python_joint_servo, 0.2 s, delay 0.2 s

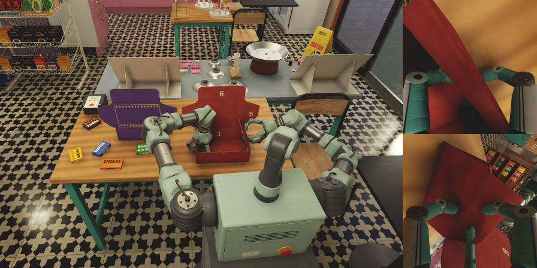R joints 61 46 -59 88 -73 70 96, 540 -106 102, 3 92 -39, 2 39 92, 47, tips 0 -33 135, 27 15 133, -27 16 133. L joints 93 21 -105 83 -119 98 119, 555 121 1, 1 10 -99, 4 99 10, 41, tips 0 32 132, 23 -13 130, -23 -14 130. Torso joints 246. Base. Camera -390 232 985, 73 -9 -67, -11 -99 1
right.servo_j([1.064, 0.797, -1.037, 1.537, -1.266, 1.224, 1.669])
right.gripper.move(0.047)
right.move_thumb(0.000, -0.033, 0.135)
right.move_index(0.027, 0.015, 0.133)
right.move_middle(-0.027, 0.016, 0.133)
left.servo_j([1.617, 0.367, -1.828, 1.446, -2.076, 1.704, 2.084])
left.gripper.move(0.041)
left.move_thumb(0.000, 0.032, 0.132)
left.move_index(0.023, -0.013, 0.130)
left.move_middle(-0.023, -0.014, 0.130)
torso.move(0.246)
base.move(0.000, 0.000, 0.000)

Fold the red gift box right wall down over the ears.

right.servo_j([1.527, 0.600, -1.502, 1.593, -1.826, 1.507, 2.136])
right.move_thumb(0.000, -0.032, 0.133)
right.move_index(0.028, 0.015, 0.133)
left.servo_j([1.608, 0.360, -1.834, 1.439, -2.079, 1.700, 2.084])
left.gripper.move(0.042)
left.move_thumb(0.000, 0.029, 0.132)
left.move_index(0.025, -0.014, 0.132)
left.move_middle(-0.026, -0.015, 0.132)
